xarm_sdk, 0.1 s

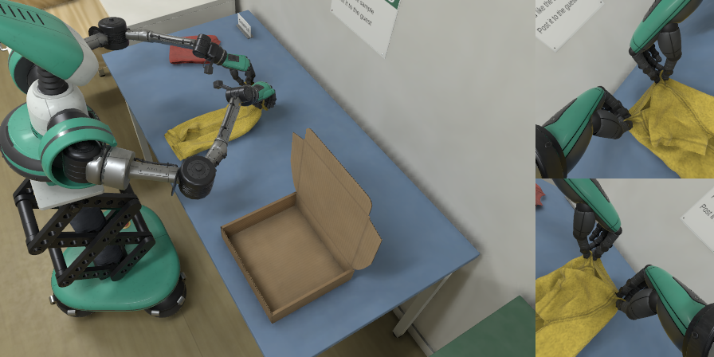R 680 -70 101, 24 10 -97, 85 46 26, 0, tips 17 36 124, 23 50 125, 4 50 126, -13 47 122, -28 49 110. L 682 50 101, 23 -10 -97, -86 45 -25, 0, tips 15 -38 125, 20 -52 126, 3 -51 126, -13 -48 122, -28 -49 109. Base. Camera 103 -1083 1194, 31 52 -80, 87 -50 1
right.set_servo_cartesian([679.8, -69.5, 101.5, 164.9, 1.7, 117.7])
right.set_gripper_position(0)
right.move_thumb(16.5, 35.7, 124.4)
right.move_index(23.0, 49.6, 125.3)
right.move_middle(3.6, 49.8, 125.8)
right.move_ring(-12.8, 46.8, 122.1)
right.move_little(-27.9, 49.0, 109.6)
left.set_servo_cartesian([681.7, 49.8, 101.0, -165.5, 1.3, -117.6])
left.set_gripper_position(0)
left.move_thumb(15.3, -38.2, 124.7)
left.move_index(19.7, -52.3, 126.1)
left.move_middle(3.5, -51.4, 126.4)
left.move_ring(-12.9, -47.6, 122.1)
left.move_little(-27.5, -48.9, 108.7)
base.move(0.0, 0.0, 0.0)

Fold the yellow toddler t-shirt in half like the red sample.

right.set_servo_cartesian([663.2, -69.9, 121.9, 161.4, 3.5, 117.5])
right.move_thumb(17.2, 54.1, 117.5)
right.move_index(20.2, 38.6, 120.4)
right.move_middle(4.2, 44.3, 123.1)
right.move_ring(-12.8, 46.6, 122.0)
right.move_little(-27.8, 49.3, 109.6)
left.set_servo_cartesian([664.2, 50.1, 122.9, -161.9, 3.1, -117.5])
left.move_thumb(16.9, -57.4, 117.4)
left.move_index(19.8, -40.4, 121.6)
left.move_middle(4.2, -44.9, 122.9)
left.move_ring(-12.8, -47.3, 122.0)
left.move_little(-27.6, -49.3, 109.2)
